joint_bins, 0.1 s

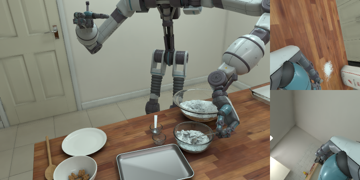R joints 28 45 -6 129 59 -26 87, 632 -165 512, 27 96 7, 96 -27 10, 119, tips 21 -14 152, 30 130 154, 6 130 155. L joints 95 61 -121 97 2 -45 -118, 786 456 110, 96 -22 -15, -3 -64 77, 0, tips 23 -49 152, 31 -65 155, 6 -65 152. Torso joints 530. Camera 1559 468 642, -81 -39 -43, -41 91 -6

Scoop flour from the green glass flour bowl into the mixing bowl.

128 128 128 128 128 127 128 255 128 128 128 128 128 128 128 128 128 129 130 130 126 135 141 129 0 128 128 128 128 128 128 128 128 128 127
